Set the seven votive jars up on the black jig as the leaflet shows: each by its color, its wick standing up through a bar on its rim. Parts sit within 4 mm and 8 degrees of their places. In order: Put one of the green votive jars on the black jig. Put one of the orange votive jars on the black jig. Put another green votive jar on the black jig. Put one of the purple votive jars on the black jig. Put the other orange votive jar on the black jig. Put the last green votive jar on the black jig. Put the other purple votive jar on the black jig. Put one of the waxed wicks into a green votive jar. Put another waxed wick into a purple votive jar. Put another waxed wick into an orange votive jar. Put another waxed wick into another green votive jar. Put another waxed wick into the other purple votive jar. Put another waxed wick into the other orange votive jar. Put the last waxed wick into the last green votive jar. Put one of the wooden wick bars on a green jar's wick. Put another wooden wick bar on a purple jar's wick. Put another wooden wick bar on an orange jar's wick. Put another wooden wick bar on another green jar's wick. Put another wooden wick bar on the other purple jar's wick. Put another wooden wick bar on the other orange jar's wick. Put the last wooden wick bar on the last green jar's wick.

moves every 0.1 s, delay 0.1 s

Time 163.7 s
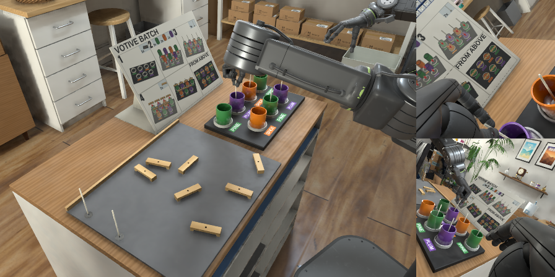C538 R619622542466590472406466505080t513490603i518589604m503590605r489590602l476588586e715589510 L523639501500600500567500426000t513469604i514455606m506464561r492466554l482467549e522571413

hold
hold
hold
hold
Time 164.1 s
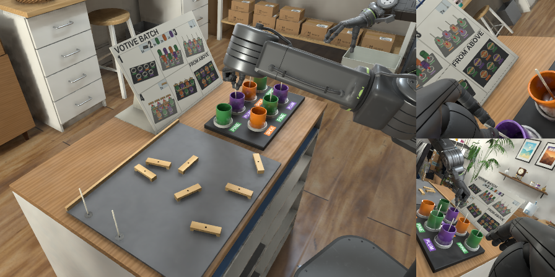C538 R619622542466590472406466505080t513490603i518589604m503590605r489590602l476588586e715589510 L523641501500600500567500426000t513469604i514455606m506464561r492466554l482467549e522572413

L500500499t500499500
Lt500501500i500501500
Li500499500
Lt500502500i500498500
Lt500502500i500497500
Lt500503500i499494501
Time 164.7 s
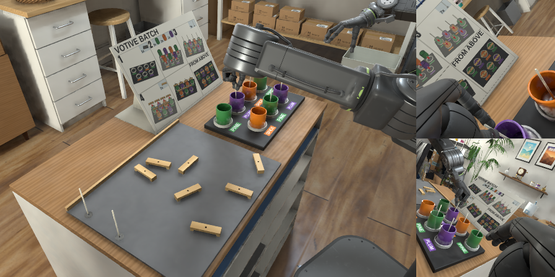C538 R619622542466590472406466505080t513490603i518589604m503590605r489590602l476588586e715589510 L523642501500600500567500426000t513470604i514456606m506464561r492466554l482467549e522572413

Lt500508500i498484501m500500501r500500501
Lt500513500i498482500l500500501
Lt500511500i499483499r500500501
Lt500506500i500491498
